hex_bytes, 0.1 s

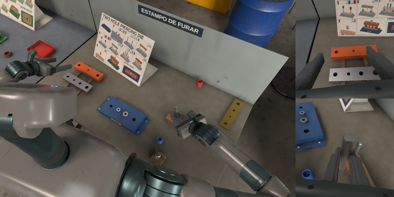R 124 907 500, -39 63 67, 87 0 50, 19. L -481 845 804, 39 58 72, 88 0 -48, 100. Base. Camera 1051, -1 83 56, 100 1 0

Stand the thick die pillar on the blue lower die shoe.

88A7358C287D8107A1F017FF7FC80380080080038C800800800
